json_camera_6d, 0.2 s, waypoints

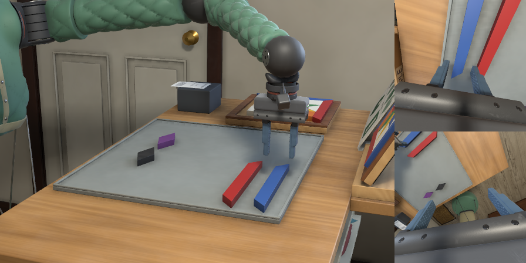R -166 -293 1161, 0 96 29, -63 22 -74, 110. L 180 42 1331, 0 96 29, -94 -10 31, 45. Camera 508, 0 -96 -29
{"right": {"position": [-0.166, -0.293, 1.161], "rotation": [0.775, 0.188, -0.604, -0.632, 0.225, -0.741], "gripper": 0.110}, "left": {"position": [0.180, 0.042, 1.331], "rotation": [-0.330, 0.275, -0.903, -0.944, -0.101, 0.314], "gripper": 0.045}}

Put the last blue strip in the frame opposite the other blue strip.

{"right": {"position": [-0.166, -0.293, 1.161], "rotation": [0.775, 0.187, -0.604, -0.632, 0.225, -0.741], "gripper": 0.110}, "left": {"position": [0.173, 0.056, 1.314], "rotation": [-0.330, 0.275, -0.903, -0.944, -0.100, 0.315], "gripper": 0.045}}
